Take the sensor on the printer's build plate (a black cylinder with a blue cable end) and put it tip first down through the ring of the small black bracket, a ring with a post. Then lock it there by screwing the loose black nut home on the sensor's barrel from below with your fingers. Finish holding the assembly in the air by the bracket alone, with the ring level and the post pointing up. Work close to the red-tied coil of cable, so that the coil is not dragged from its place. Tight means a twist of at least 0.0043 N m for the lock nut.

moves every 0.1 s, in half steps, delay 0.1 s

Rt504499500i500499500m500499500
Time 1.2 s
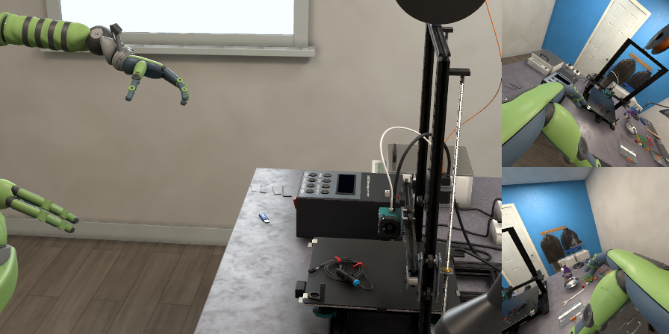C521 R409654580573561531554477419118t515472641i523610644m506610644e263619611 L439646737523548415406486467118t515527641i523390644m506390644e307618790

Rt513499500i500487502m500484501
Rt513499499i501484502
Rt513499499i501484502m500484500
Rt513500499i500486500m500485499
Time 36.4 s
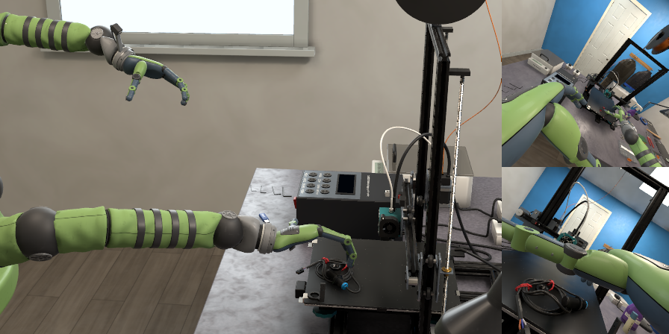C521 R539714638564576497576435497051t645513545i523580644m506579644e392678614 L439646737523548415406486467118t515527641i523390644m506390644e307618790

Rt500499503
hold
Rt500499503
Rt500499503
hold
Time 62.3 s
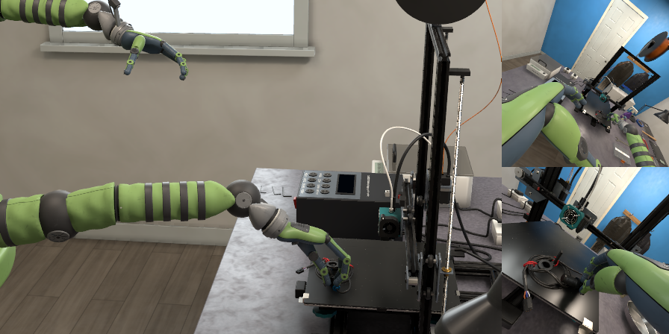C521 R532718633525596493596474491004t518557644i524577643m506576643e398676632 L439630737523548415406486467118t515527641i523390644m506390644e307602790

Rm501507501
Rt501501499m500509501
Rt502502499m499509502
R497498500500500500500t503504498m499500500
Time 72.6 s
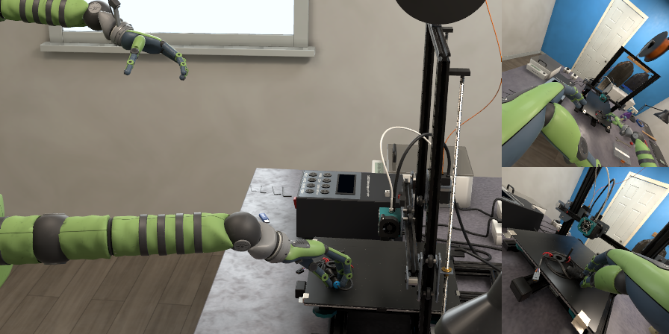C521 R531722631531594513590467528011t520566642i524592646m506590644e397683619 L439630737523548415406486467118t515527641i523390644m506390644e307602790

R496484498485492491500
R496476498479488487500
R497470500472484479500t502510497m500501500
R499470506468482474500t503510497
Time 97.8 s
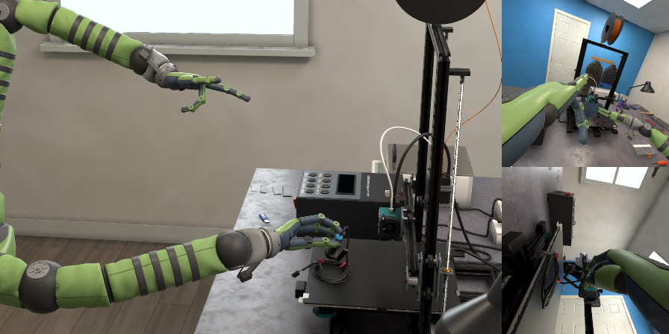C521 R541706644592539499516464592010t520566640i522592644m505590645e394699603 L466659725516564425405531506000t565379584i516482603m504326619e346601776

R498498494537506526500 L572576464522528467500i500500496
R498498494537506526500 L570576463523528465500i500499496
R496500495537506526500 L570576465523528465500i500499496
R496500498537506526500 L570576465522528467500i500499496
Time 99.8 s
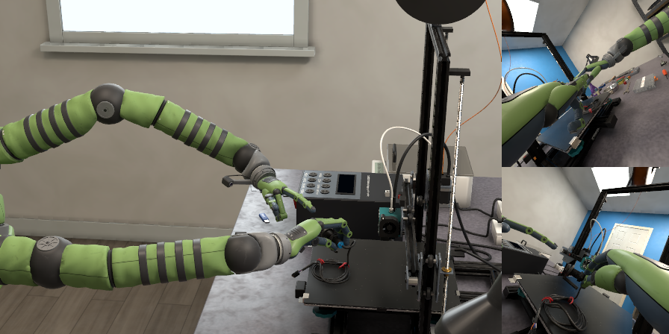C521 R536709646553572545566431532010t519566640i522592644m505590645e397692613 L517718690529580447462560570000t565379584i518474578m504326619e407652745

hold
hold
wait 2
R493498501
R491498502
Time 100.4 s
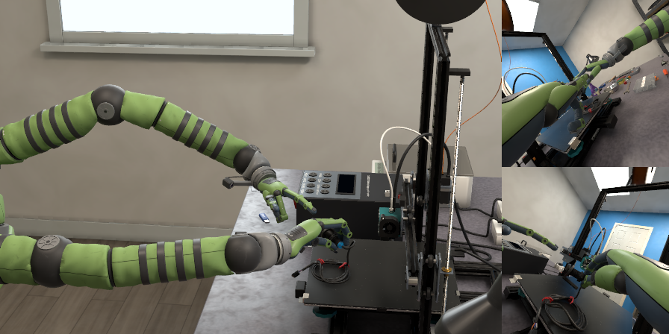C521 R536709646553572545566432532010t519566640i522592644m505590645e397692613 L517718690529580447462560570000t565379584i518474578m504326619e408652745

R491498502
hold
hold
hold
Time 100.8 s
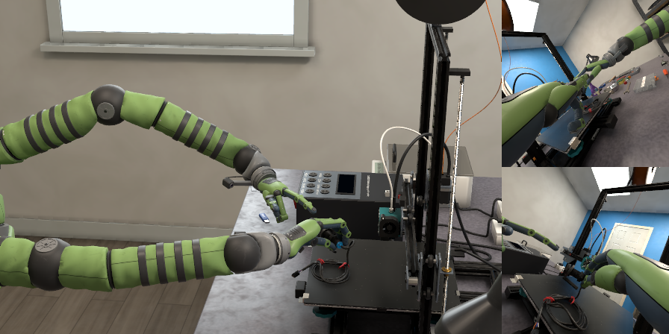C521 R536710646553572545566432532010t519566640i522592644m505590645e396693611 L517718690529580447462560570000t565379584i518474578m504326619e407652745

L504500489
L509502477
L518506459497500500500
L523510450497498500500
L523512455
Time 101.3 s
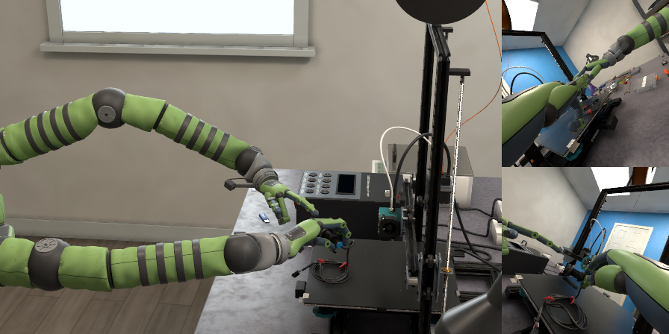C521 R536710646553572545566432532010t519566640i522592644m505590645e396693610 L520719685529579446462561570000t565379584i518474578m504326619e409656742

L513514466
L494516477
L478518482
L471526487
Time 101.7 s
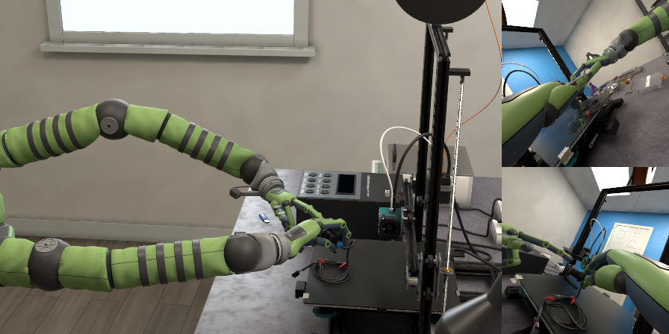C521 R536710646553572545566432532010t519566640i522592644m505590645e396693610 L521721680529579446462561569000t565379584i518474578m504326619e410659740

L476532494e501502492
L490538503
L503540510
L518532516
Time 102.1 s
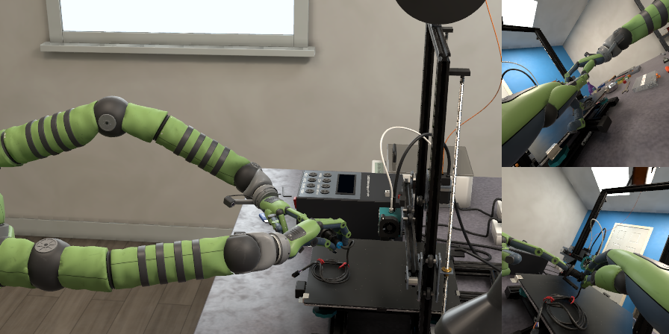C521 R536710646553572545566432532010t519566640i523592644m505590645e396693610 L518727679529579446462561569000t565379584i518474578m504326618e410659740

L531520521
L535500520
L532482517
L525464511
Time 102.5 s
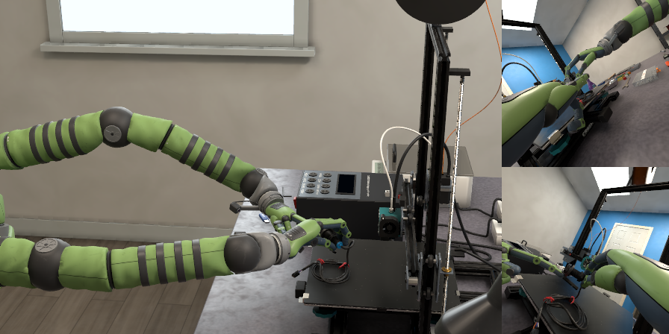C521 R536710646553572545566432532010t520566640i522592644m505590645e396693610 L523730682529579446462561569000t565379584i518474578m504326619e413667741

L513458503
L496454493
L483460486
L471472480
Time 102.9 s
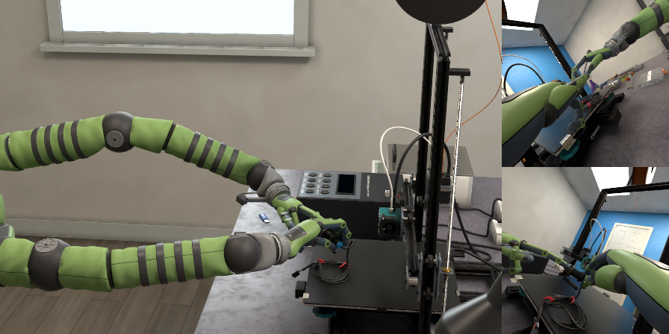C521 R536710646553572545566432532010t519566640i522592644m505590645e396693610 L525723682529579446462561569000t565379584i518474578m504327619e412665740

L463488481
L462504482
L466518487
L476532494
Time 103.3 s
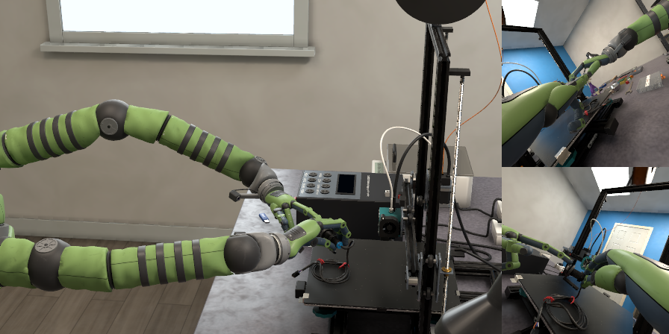C521 R536710646553572545566432532010t519566640i523592644m505590645e396693611 L520723679529579446462561569000t565379584i518474578m504326618e410658740

L488538502
L505540509
L518534516
L529518520
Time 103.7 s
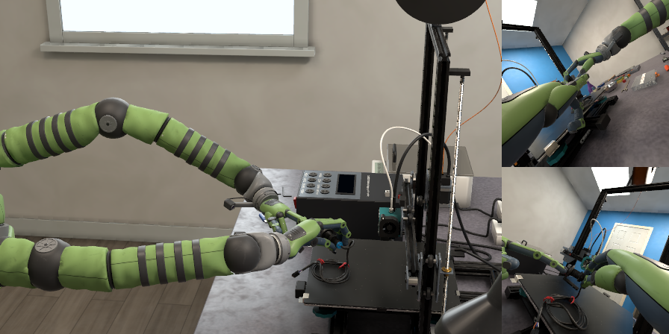C521 R536710646553572545566432532010t520566640i522592644m505590645e396693611 L519728680529579446462561569000t565379584i518474578m505326618e411662741

L535500520
L532480517
L525466511
L511458501
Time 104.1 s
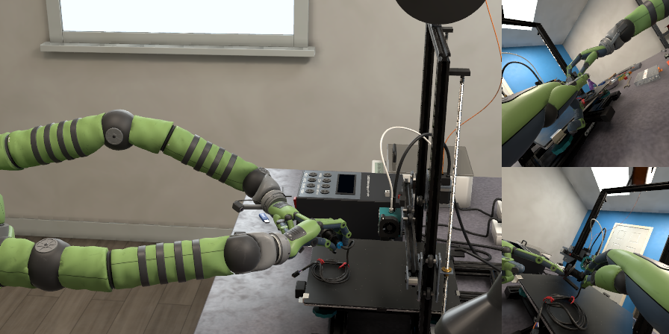C521 R536710646553572545566432532010t520566640i522592644m505590645e396693610 L525729683529579446462561569000t565379584i518474578m504327619e413669741

L498456494
L484460487e490468488
L473470483e487460485
L474482485
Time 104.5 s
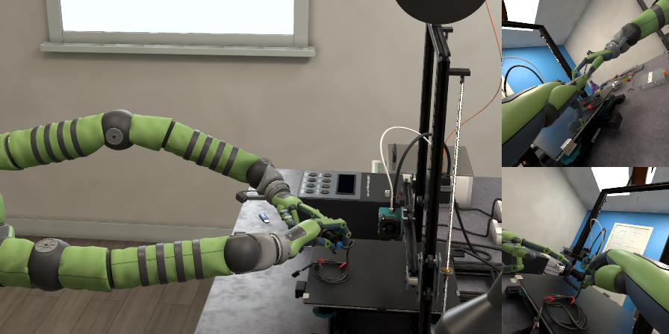C521 R536710646553572545566432532010t519566640i522592644m505590645e396693610 L524722681529579446462561569000t565379584i518474578m504326619e412664740

hold
hold
hold
hold
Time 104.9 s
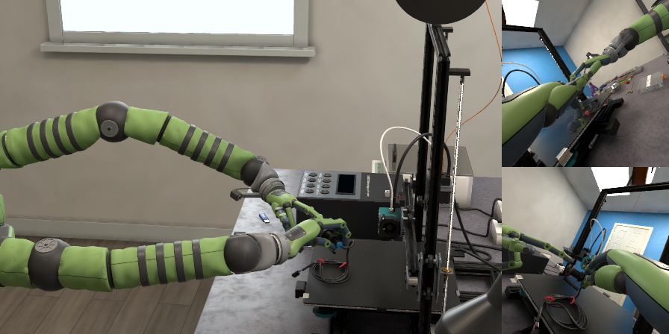C521 R536710646553572545566432532010t520566640i522592644m505590645e396693611 L522721680529579446462561569000t565379584i518474578m504326619e411661739

hold
hold
L500496503
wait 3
L485506494
L474514488
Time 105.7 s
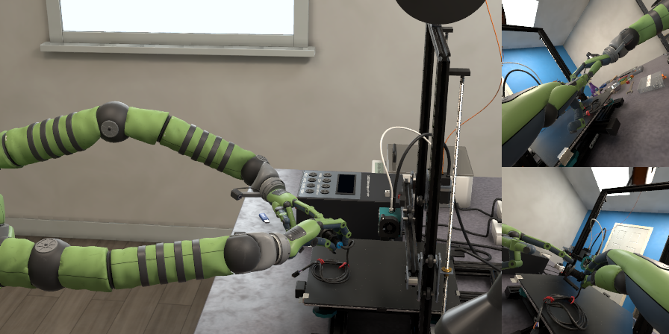C521 R536710646553572545566432532010t520566640i522592644m505590645e396693610 L523721680529579446462561569000t565379584i518474578m504326619e411661739

L470526486
L477534491
L490540500
L502540509
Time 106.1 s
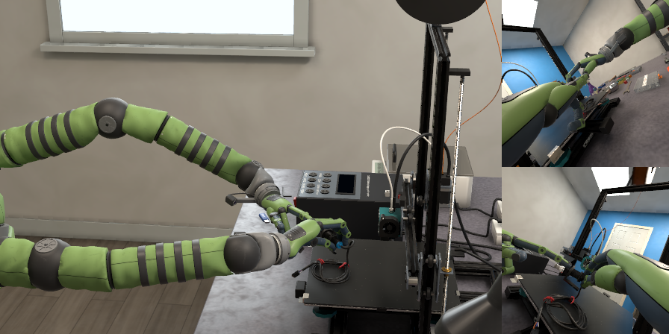C521 R536710646553572545566432532010t520566640i523592644m505590645e396693611 L519726679529579446462561569000t565379584i518474578m505326618e410659739

L518532516
L529520520
L535498520
L532482517
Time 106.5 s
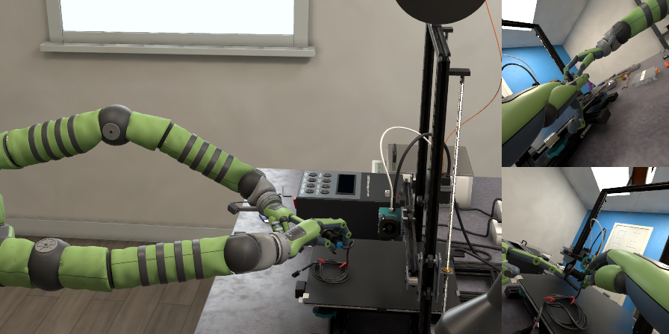C521 R536710646553572545566432532010t520566640i522592644m505590645e396693611 L523731681529579446462561569000t565379584i518474578m504326619e413667740

L525466511
L513458503
L496456493
L483460486
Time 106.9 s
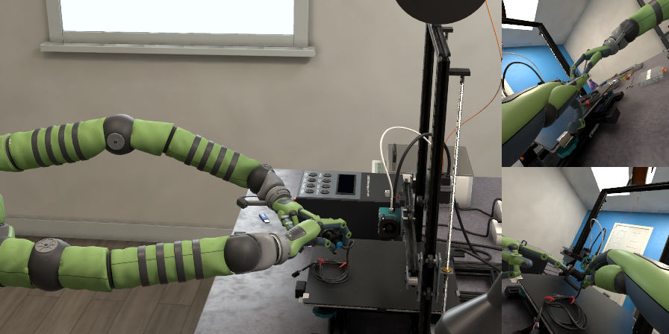C521 R536710646553572545566432532010t519566640i522592644m505590645e396693610 L526725682529579446462561569000t565379584i518474578m504327619e413669740

L471472480
L462486479
L462506482
L466520487e491478492
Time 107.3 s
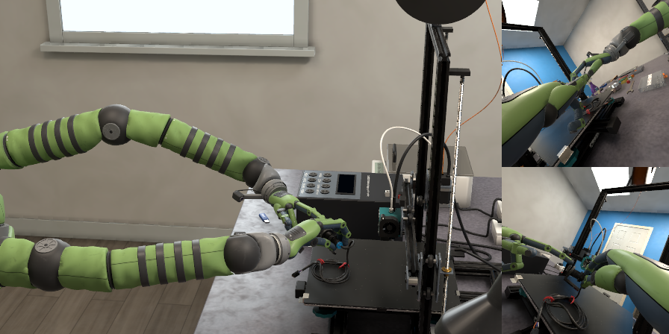C521 R536710646553572545566432532010t519566640i523592644m505590645e396693611 L521722679529579446462561569000t565379584i518474578m504326618e410660740

L476532494e499500493
L488538502e506518495
L505538509
L518534516
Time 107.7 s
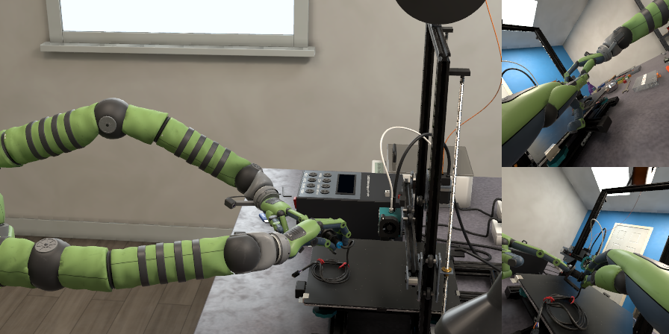C521 R536710646553572545566432532010t520566640i523592644m505590645e396693611 L519727678529579446462561569000t565379584i518474578m505326618e410660739

L529518520
L536500522
L532480517
L525466511
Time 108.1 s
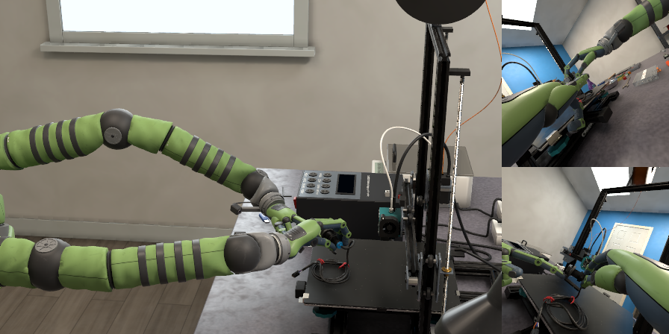C521 R536710646553572545566432532010t520566640i522592644m505590645e396693610 L525730682529579446462561569000t565379584i518474578m504327619e413669740

L510458502
L496456493
L483462486
L472470482
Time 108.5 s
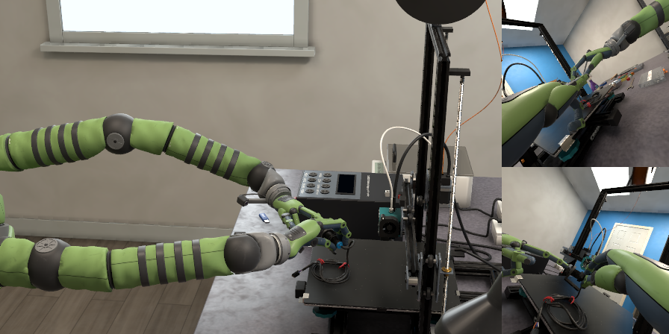C521 R536710646553572545566432532010t519566640i523592644m505590645e396693610 L526724681529579446462561569000t565379584i518474578m504326619e413667740

L463486481
L462504482
L467520486
L475532492
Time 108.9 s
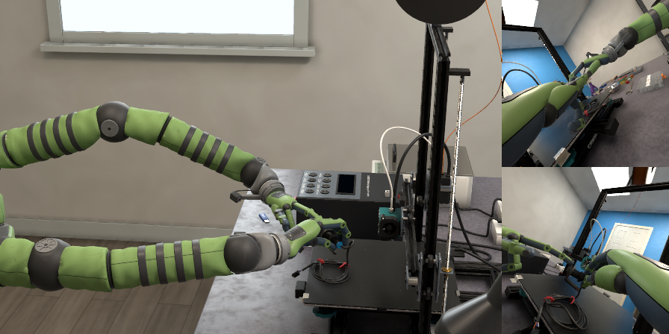C521 R536710646553572545566432532010t519566640i523592644m505590645e396693611 L521723679529579446462561569000t565379584i518474578m504326618e410659739

L488540502
L503540510
L520532517
L529520520
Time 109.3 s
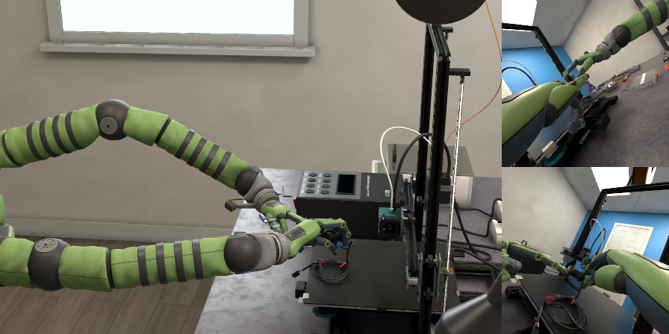C521 R536710646553572545566432532010t520566640i522592644m505590645e396693611 L520730679529579446462561569000t565379584i518474578m505326619e411663740

L535498520
L532482517
L525466511
L513456503
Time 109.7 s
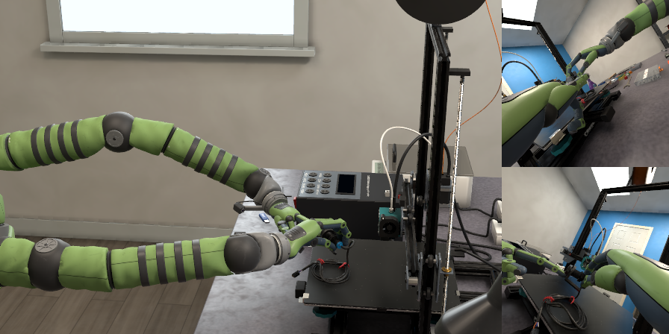C521 R536710646553572545566432532010t520566640i522592644m505590645e396693610 L525729682529579446462561569000t565379584i518474578m504327619e413670741

L496456493e495486488
L483460486
L471474480
L463486481
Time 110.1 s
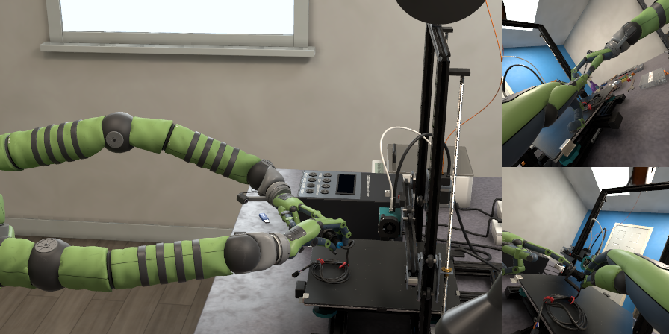C521 R536710646553572545566432532010t519566640i523592644m505590645e396693610 L525722680529579446462561569000t565379584i518474578m504326618e412665739

L462506482
L466518487
L476532494
L487538500
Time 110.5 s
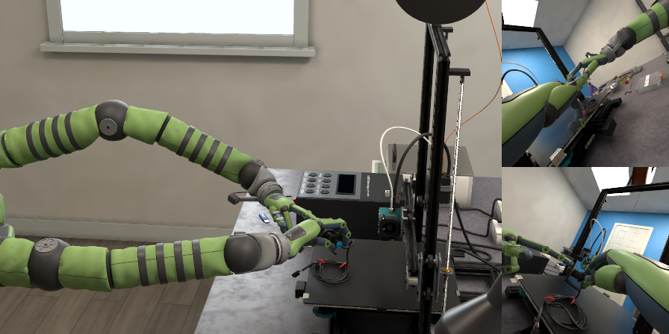C521 R536710646553572545566432532010t519566640i523592644m505590645e396693611 L520724678529579446462561569000t565379584i518474578m504326618e410659739

L505540509
L518534516
L529518520
L535500520
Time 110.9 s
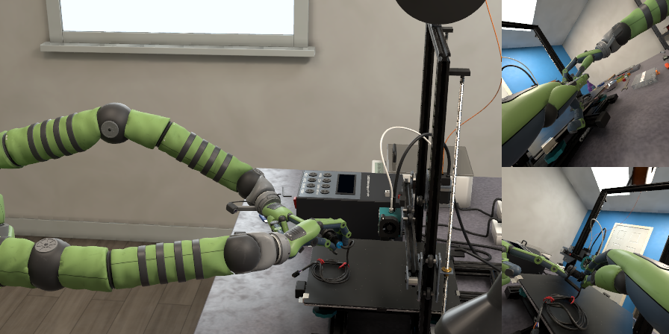C521 R536710646553572545566432532010t519566640i522592644m505590645e396693611 L521730679529579446462561569000t565379584i518474578m505326619e412665740

L532480517
L525466511
L511456504
L498456494
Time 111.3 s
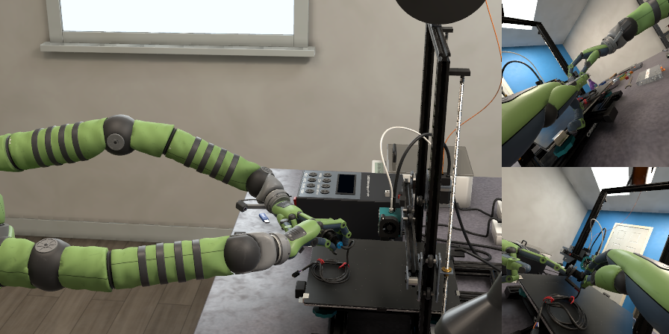C521 R536710646553572545566432532010t519566640i522592644m505590645e396693610 L526728682529579446462561569000t565379584i518474578m504327619e413670740

L483462486
L472472482
L474480485
hold
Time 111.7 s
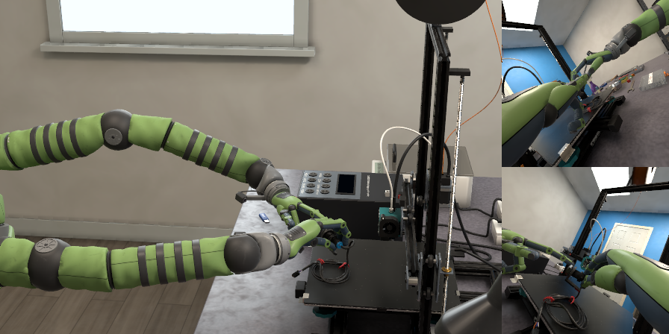C521 R536710646553572545566432532010t519566640i523592644m506590645e396693610 L524722680529579446462561569000t565379584i518474578m504326618e411663740

hold
hold
hold
L486504496e498496491
L475510492
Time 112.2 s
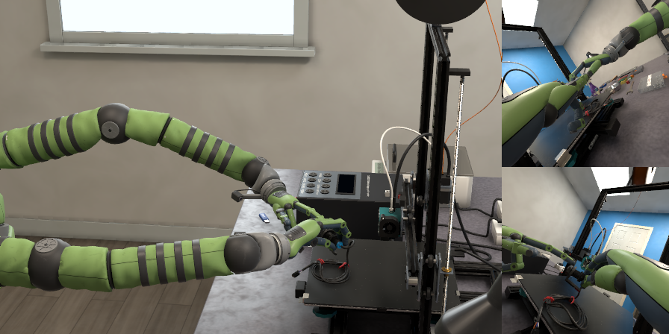C521 R536710646553572545566432532010t519566640i523592644m505590645e396693611 L523722679529579446462561569000t565379584i518474578m504326618e411662739

L471522490
L478530495502500499500
L490540500
L502540509
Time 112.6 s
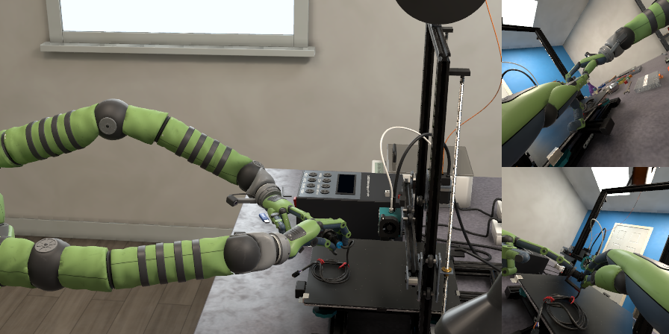C521 R536710646553572545566432532010t519566640i523592644m505590645e396693611 L519726678530579446462561569000t565379584i518474578m505326618e410660739

L518532516
L528518521
L535500520
L532482517
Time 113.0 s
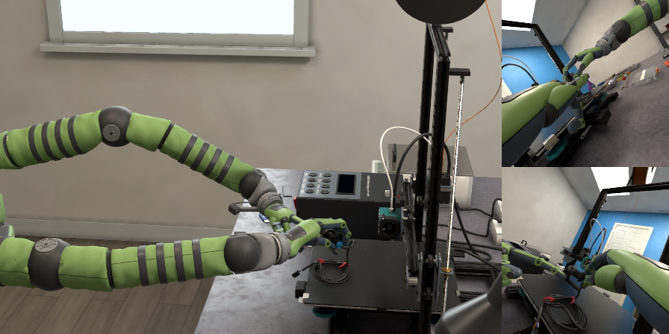C521 R536710646553572545566432532010t520566640i522593644m505590645e396693610 L523731680529579447462561570000t565379584i518474578m504327619e413667740

L525468511
L513456503499500498500
L496456493
L483460486
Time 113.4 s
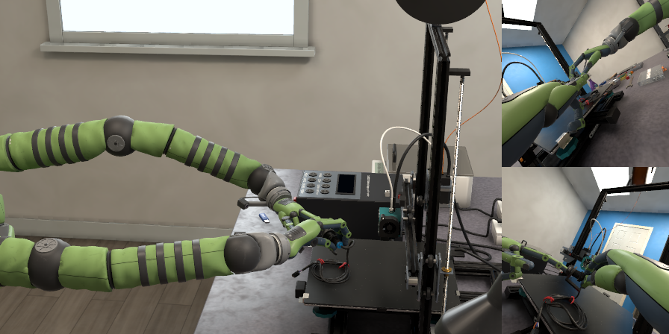C521 R536710646553572545566432532010t520566640i522592644m505590645e396693610 L527725682530579446462561570000t565379584i518474578m504327619e413670740

L471472480
L462486479
L462504482
L466520487e491480489
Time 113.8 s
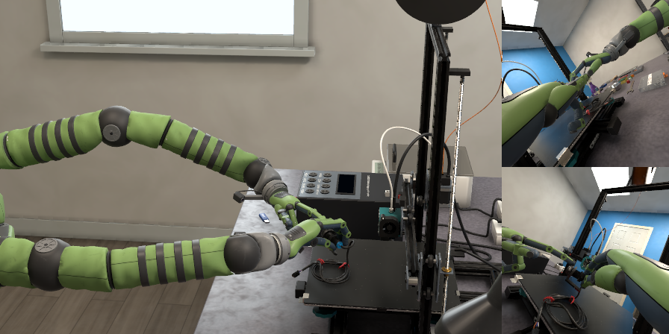C521 R536710646553572545566432532010t519566640i523592644m506590645e396693610 L522722678530579446463561569000t565379584i518474578m504326618e411661739

L476532494
L488540502
L505538509
L518534516
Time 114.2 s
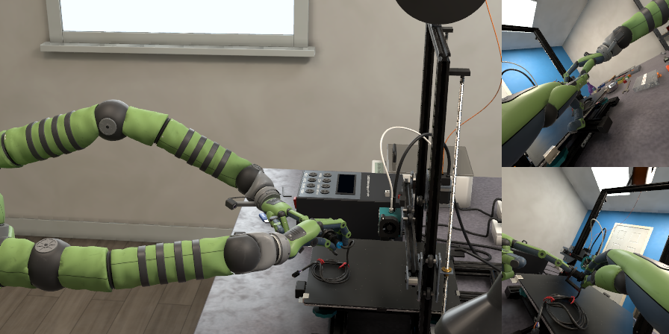C521 R536710646553572545566432532010t519566640i523593644m506590645e396693611 L519727678530579446463561570000t565379584i518474578m504326618e411661738

L529518520
L535502523
L532480517
L526466512
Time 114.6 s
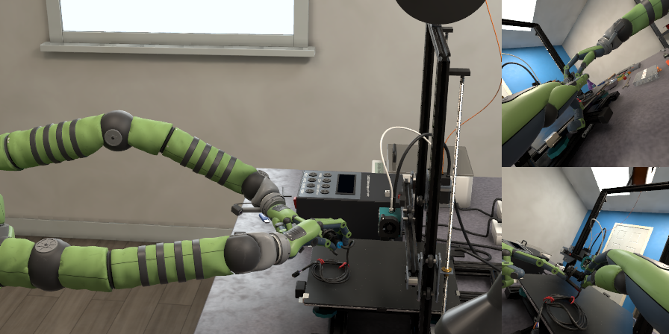C521 R536710646553572545566432532010t519566640i522593644m506590645e396693610 L524731681529579446463561570000t565379584i518474578m504326619e413670740

L511456501
L498454494
L483460486
L471472480
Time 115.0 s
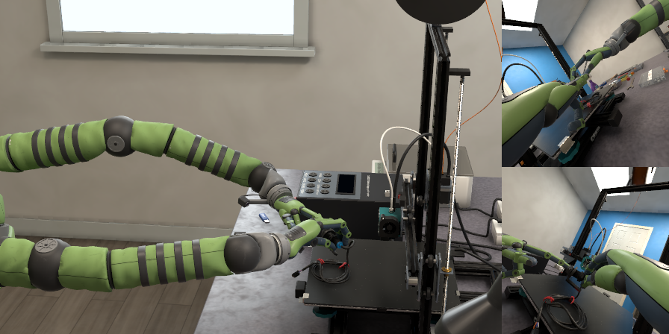C521 R536710646553572545566432532010t519566640i522593644m506590645e396693610 L527724681530579446462561570000t565379584i518474578m504327619e413668739

L462488479
L461504481
L466520487
L476532494
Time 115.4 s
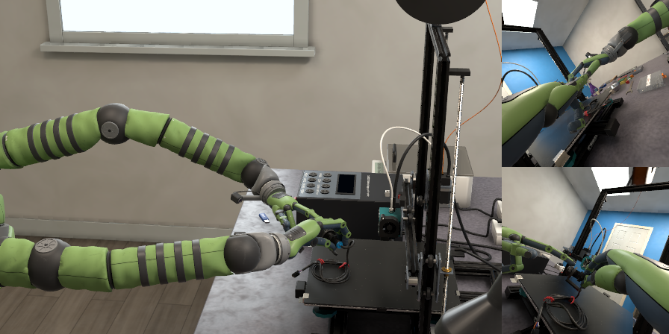C521 R536710646553572545566432532010t519566640i523593644m506590645e396693611 L521723677530579446463562569000t565379584i518474578m504326618e410660739

L490538503
L503540510
L517532517
L529520520
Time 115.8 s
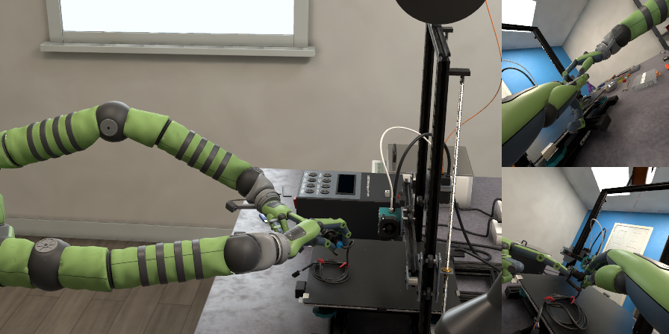C521 R536710646553572545566432532010t520567640i522593644m506590645e396693611 L520729678530579446463561570000t565379584i518474578m505326618e411664740

L535498520
L532482517
L525466511
L511458501
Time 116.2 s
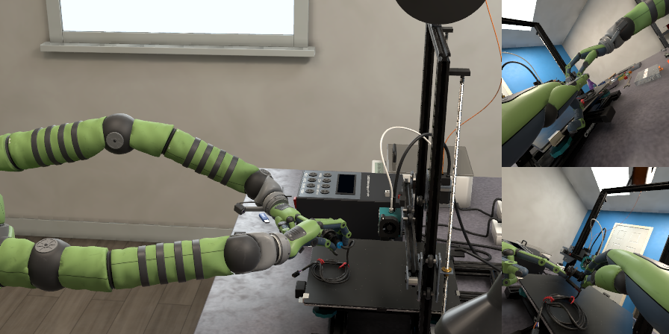C521 R536710646553572545566432532010t519567640i522593644m506590645e396693610 L526729681529579446462561570000t565379584i518474578m504327619e414671740

L496456493
L484460487e490466485
L472472482
L465486480
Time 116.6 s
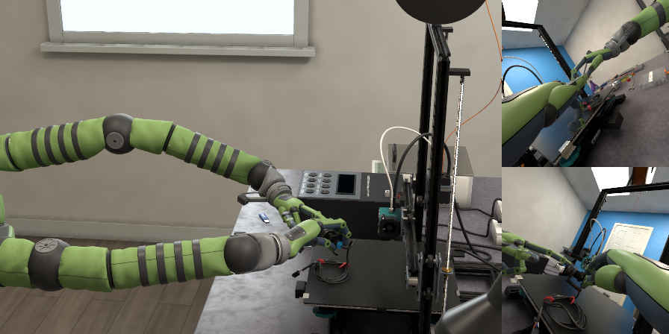C521 R536710646553572545566432532010t519566640i523592644m506590645e396693610 L525722680530579446463561569000t565379584i518474578m504326618e412666739

L462504482
L466520487
L476532494
L487538500
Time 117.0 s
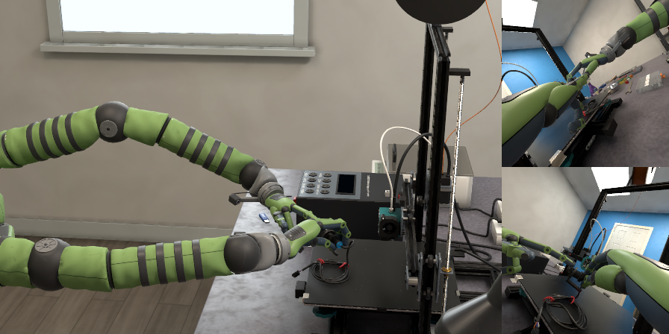C521 R536710646553572545566432532010t519566640i523593644m506590645e396693611 L520725677530579446463562569000t565379584i518474578m504326618e410660738

L503538510
L517534517
L529518520
L536502522
